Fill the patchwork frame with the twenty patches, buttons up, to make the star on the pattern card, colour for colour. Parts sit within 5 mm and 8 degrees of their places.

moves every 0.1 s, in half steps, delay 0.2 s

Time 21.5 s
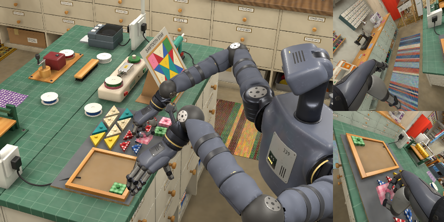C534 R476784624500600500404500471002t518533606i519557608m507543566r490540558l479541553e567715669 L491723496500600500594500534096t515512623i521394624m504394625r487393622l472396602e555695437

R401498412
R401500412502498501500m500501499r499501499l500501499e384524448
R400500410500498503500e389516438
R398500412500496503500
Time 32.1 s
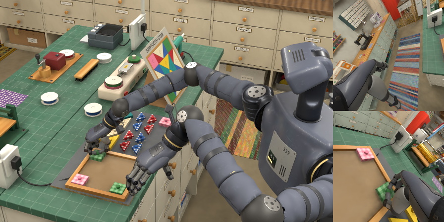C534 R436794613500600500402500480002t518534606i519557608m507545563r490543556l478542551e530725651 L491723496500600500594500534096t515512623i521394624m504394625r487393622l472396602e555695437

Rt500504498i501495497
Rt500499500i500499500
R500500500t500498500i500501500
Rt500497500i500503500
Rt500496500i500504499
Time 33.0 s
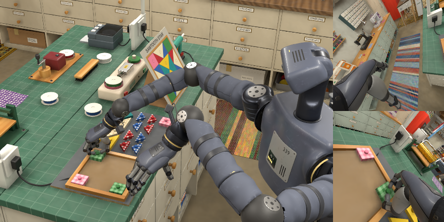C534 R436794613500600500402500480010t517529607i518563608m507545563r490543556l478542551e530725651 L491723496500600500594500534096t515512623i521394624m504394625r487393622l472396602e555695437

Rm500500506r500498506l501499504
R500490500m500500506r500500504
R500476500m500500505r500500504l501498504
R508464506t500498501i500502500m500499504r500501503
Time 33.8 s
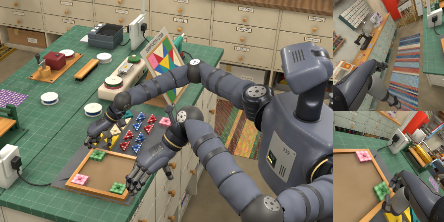C534 R441786617500600500402500481012t518528606i518566608m507543574r490541565l479539559e536722656 L491723496500600500594500534096t515512623i521394624m504394625r487393622l472396602e555695437

R596494582500508500500r500499501
R601498585500508500500e608472543
R603500586500506497500e609476534
R600498587500506497500e609478524
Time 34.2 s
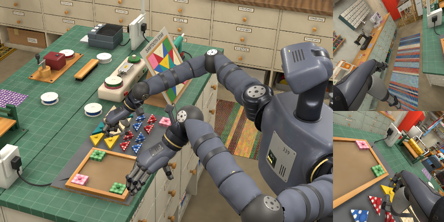C534 R460785634499600500401499486012t518528606i518566608m507543574r490540566l478539559e557716666 L491723496500600500594500534096t515512623i521394624m504394625r487393622l472396602e555695437

R602498588500508500500
R602502588500508500500
R603504586500508500500
R596506582498508499500e595484493
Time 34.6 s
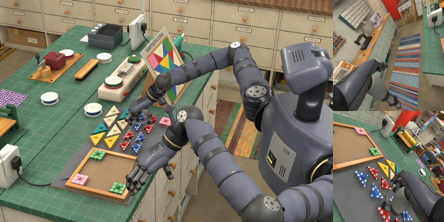C534 R481785653500600500400500492012t518528606i518566608m507543574r490540566l478539559e580711670 L491723496500600500594500534096t515512623i521394624m504394625r487393622l472396602e555695437

R590510577500506497500e587496490
R572516564501506498500
R551522545500504500500
R528518526
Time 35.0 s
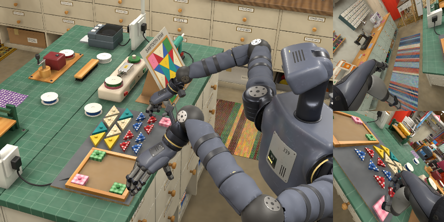C534 R500787669500600500400500497012t518528606i518566608m507543574r490540566l478539559e598709668 L491723496500600500594500534096t515512623i521394624m504394625r487393622l472396602e555695437

R513510510
hold
hold
hold
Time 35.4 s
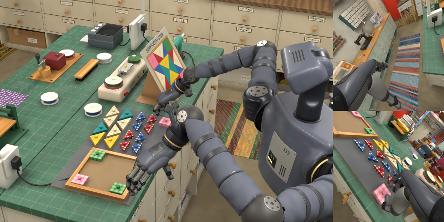C534 R504790672500600500400500497012t518528606i518566608m507543574r490540566l478539559e601710667 L491723496500600500594500534096t515512623i521394624m504394625r487393622l472396602e555695437

R499512502
R497526500
R498530499
R500524500t500504501i500495500
R500514500t500505501
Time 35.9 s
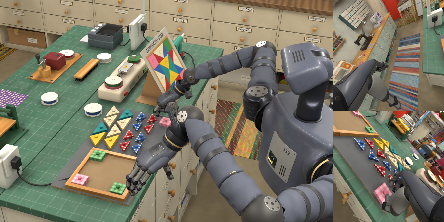C534 R504793672500600500400500497012t518528606i518566608m507543574r490540566l478539559e599711668 L491723496500600500594500534096t515512623i521394624m504394625r487393622l472396602e555695437

R501508498t500504500i501495500
Rt500503500i501494500
Ri501495500
Rt500496500i500495500
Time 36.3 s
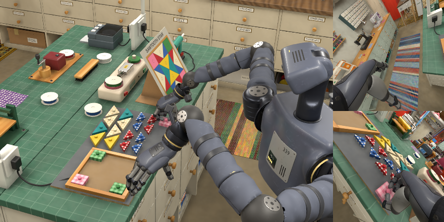C534 R504796672500600500400500497005t518532607i518561608m507543574r490540566l478539559e598711668 L491723496500600500594500534096t515512623i521394624m504394625r487393622l472396602e555695437

Rt500499499i500498499
Rt501504497i501496497m500500498r500500498l501500498
Rt501510496i501494496m500500497r500500497
R500496500t501509496i501493496m500500497l501501497
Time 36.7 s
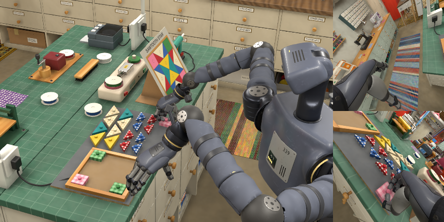C534 R504796672500600500400500497005t517530606i518557608m507543574r490540566l478539559e598711668 L491723496500600500594500534096t515512623i521394624m504394625r487393622l472396602e555695437

R500480500t501509497i502491496m500500497r500500497
R500462497m500500497r500500497l501500497
R493450482m500500497l500500498
R483450462t501509496m500500497r500500497l500500498
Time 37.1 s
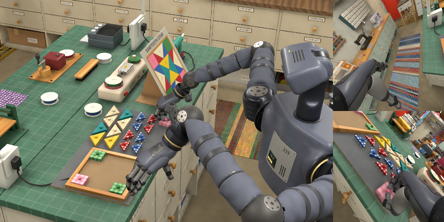C534 R504793672500600500400500497002t518533606i519557608m507543570r490540563l479540556e600710668 L491723496500600500594500534096t515512623i521394624m504394625r487393622l472396602e555695437

R467464433i500491494m500500497l500500498e476482502
R455480407500496500500e458492506
R446490385m500500497r500501497l500501498e443502510
R442494377500496500500e432518511
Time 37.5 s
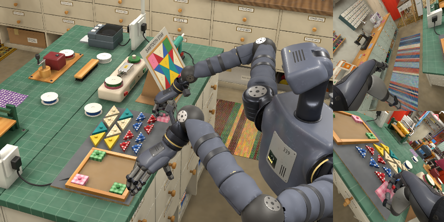C534 R500785665500600500400500497002t518534606i520557608m507543567r490540560l479540554e598706668 L491723496500600500594500534096t515512623i521394624m504394625r487393622l472396602e555695437

R440498373500496500500
R440498373500496500500m500501499r500501499l500501499
R443502373498496499500
R441502374500496500500
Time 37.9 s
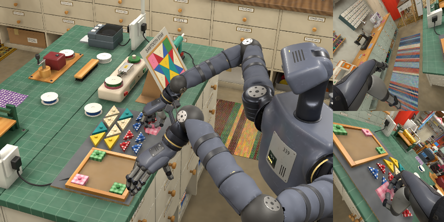C534 R487784636500600500400500494002t518534606i518557608m507543564r490541557l478541552e578711670 L491723496500600500594500534096t515512623i521394624m504394625r487393622l472396602e555695437

R444506381500496500500m500501499r499501499
R450510393
R464514421499498502500
R478514449
